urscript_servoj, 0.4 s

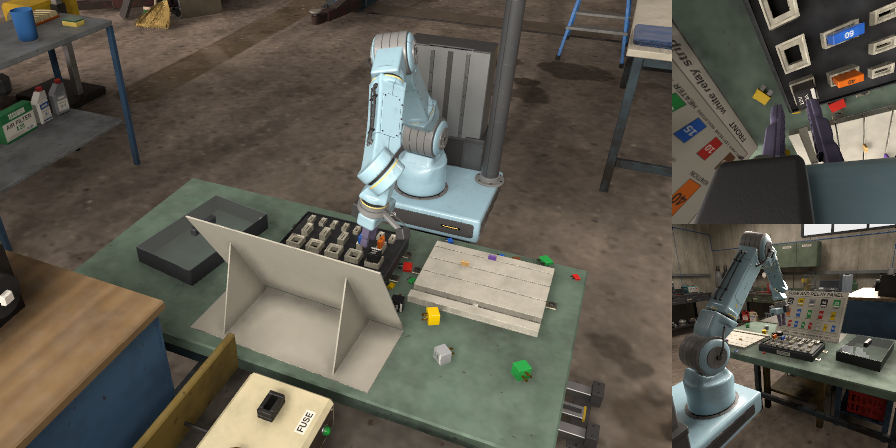R joints 6 34 19 93 -43 71 101, 589 29 110, -3 -17 -99, -99 14 1, 23. Torso joints 489. Base. Camera 1688 454 941, -76 -34 -56, -41 91 -1
servoj([0.1101, 0.5965, 0.3363, 1.6152, -0.7443, 1.2416, 1.7612])
rq_move(173)
set_torso([0.489])
set_base([0.000, 0.000, 0.0000])

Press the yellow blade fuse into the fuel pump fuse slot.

servoj([0.0734, 0.6993, 0.3841, 1.6136, -0.6370, 1.0761, 1.9023])
